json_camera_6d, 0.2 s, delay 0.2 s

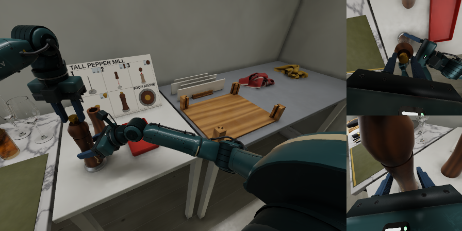R -305 113 540, -90 33 29, 4 -60 80, 64. L -301 6 458, -1 80 59, 100 -5 8, 38. Base. Camera 510, 0 -80 -60
{"right": {"position": [-0.305, 0.113, 0.540], "rotation": [-0.440, -0.725, -0.529, 0.036, -0.603, 0.797], "gripper": 0.064}, "left": {"position": [-0.301, 0.006, 0.458], "rotation": [-0.092, -0.592, 0.801, 0.996, -0.050, 0.078], "gripper": 0.038}, "base": [0.000, 0.000, 0.000]}

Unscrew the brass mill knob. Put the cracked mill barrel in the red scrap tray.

{"right": {"position": [-0.305, 0.113, 0.540], "rotation": [-0.440, -0.725, -0.529, 0.036, -0.603, 0.797], "gripper": 0.023}, "left": {"position": [-0.301, 0.006, 0.458], "rotation": [-0.092, -0.592, 0.801, 0.996, -0.050, 0.078], "gripper": 0.000}, "base": [0.000, 0.000, 0.000]}
